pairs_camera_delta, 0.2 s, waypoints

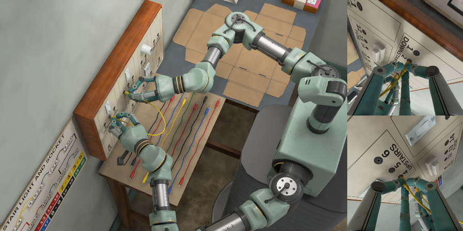R -143 -74 1547, -97 19 12, 16 97 -18, 6, tips 0 -11 145, 10 6 145, -9 5 145. L -189 15 1496, -59 -54 60, -78 18 -60, 6, tips 0 10 145, 10 -6 146, -10 -5 145. Base. Camera 1660, 0 -49 -87

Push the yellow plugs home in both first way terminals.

R: position x=-9 y=-4 z=+2 rotation rx=+0.0 ry=+0.1 rz=-0.1 grip=+8 thumb thumb_x=+0 thumb_y=+19 thumb_z=-12 index index_x=-26 index_y=-15 index_z=-20 middle middle_x=+25 middle_y=-13 middle_z=-19 | L: position x=-9 y=-3 z=+2 rotation rx=-0.1 ry=+0.0 rz=+0.1 grip=+6 thumb thumb_x=+0 thumb_y=-17 thumb_z=-10 index index_x=-26 index_y=+14 index_z=-20 middle middle_x=+24 middle_y=+12 middle_z=-18 | base forward=+0 left=+0 turn_left=+0.0
